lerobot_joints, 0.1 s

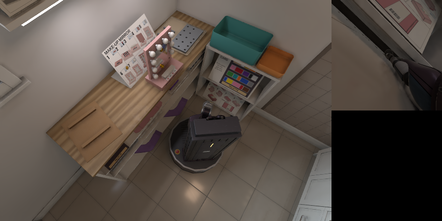R joints -2 42 -47 45 109 44 -19, 330 -504 -41, 39 -33 -86, 66 -55 51, 25, tips 47 87 63, 23 121 81, 3 128 85, -15 122 82, -33 101 74. Torso joints 31. Base. Camera -403 258 1817, 43 0 -90, -7 -100 -4
{"j1.pos": -1.6, "j2.pos": 42.0, "j3.pos": -46.6, "j4.pos": 44.9, "j5.pos": 108.7, "j6.pos": 44.4, "j7.pos": -19.0, "grip.pos": 31, "thumb_x.pos": 47.0, "thumb_y.pos": 87.1, "thumb_z.pos": 62.7, "index_x.pos": 22.8, "index_y.pos": 120.6, "index_z.pos": 81.5, "middle_x.pos": 3.4, "middle_y.pos": 128.5, "middle_z.pos": 85.3, "ring_x.pos": -14.6, "ring_y.pos": 121.6, "ring_z.pos": 82.1, "little_x.pos": -32.9, "little_y.pos": 101.4, "little_z.pos": 74.0, "t1.pos": 31.2, "forward.pos": 0.0, "left.pos": 0.0, "turn_left.pos": 0.0}

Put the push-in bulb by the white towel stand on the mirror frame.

{"j1.pos": -0.9, "j2.pos": 41.0, "j3.pos": -47.1, "j4.pos": 42.6, "j5.pos": 106.7, "j6.pos": 45.5, "j7.pos": -16.9, "grip.pos": 31, "thumb_x.pos": 47.4, "thumb_y.pos": 87.2, "thumb_z.pos": 61.9, "index_x.pos": 22.8, "index_y.pos": 120.7, "index_z.pos": 81.3, "middle_x.pos": 3.3, "middle_y.pos": 128.5, "middle_z.pos": 85.3, "ring_x.pos": -14.5, "ring_y.pos": 121.3, "ring_z.pos": 82.5, "little_x.pos": -34.0, "little_y.pos": 103.9, "little_z.pos": 70.3, "t1.pos": 30.9, "forward.pos": 0.1, "left.pos": -0.1, "turn_left.pos": 0.0}
